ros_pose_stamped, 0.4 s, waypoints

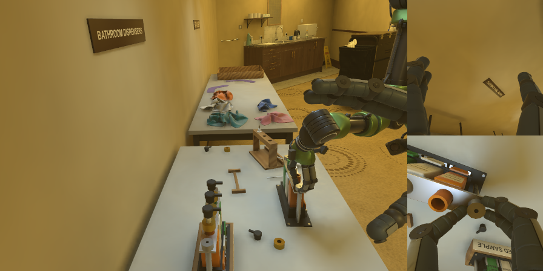R 425 -38 148, 0 0 -100, -41 91 0, 21, tips 0 -20 144, 12 17 146, -12 19 146. L 512 496 521, 96 28 -8, -25 64 -73, 126, tips 0 75 145, 12 -74 147, -12 -74 147. Base. Camera 626 767 653, 11 -92 -37, -99 -10 -7
right_pose: {position: {x: 0.4248, y: -0.0380, z: 0.1481}, orientation: {x: 0.208, y: -0.978, z: -0.002, w: 0.001}}
right_gripper: {position: 0.0209}
right_thumb: {thumb_x: 0.0000, thumb_y: -0.0199, thumb_z: 0.1436}
right_index: {index_x: 0.0115, index_y: 0.0173, index_z: 0.1460}
right_middle: {middle_x: -0.0115, middle_y: 0.0189, middle_z: 0.1464}
left_pose: {position: {x: 0.5120, y: 0.4964, z: 0.5206}, orientation: {x: -0.386, y: 0.627, z: -0.177, w: 0.653}}
left_gripper: {position: 0.1261}
left_thumb: {thumb_x: 0.0000, thumb_y: 0.0752, thumb_z: 0.1454}
left_index: {index_x: 0.0115, index_y: -0.0741, index_z: 0.1465}
left_middle: {middle_x: -0.0115, middle_y: -0.0741, middle_z: 0.1465}
base: {forward: 0.0000, left: 0.0000, turn_left: 0.000}

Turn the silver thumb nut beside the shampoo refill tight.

right_pose: {position: {x: 0.4260, y: -0.0378, z: 0.1482}, orientation: {x: 0.569, y: -0.822, z: 0.000, w: 0.001}}
right_gripper: {position: 0.0230}
right_thumb: {thumb_x: 0.0000, thumb_y: -0.0211, thumb_z: 0.1429}
right_index: {index_x: 0.0115, index_y: 0.0184, index_z: 0.1450}
right_middle: {middle_x: -0.0115, middle_y: 0.0193, middle_z: 0.1453}
left_pose: {position: {x: 0.5116, y: 0.4959, z: 0.5210}, orientation: {x: -0.385, y: 0.628, z: -0.176, w: 0.653}}
base: {forward: 0.0000, left: 0.0001, turn_left: 0.000}
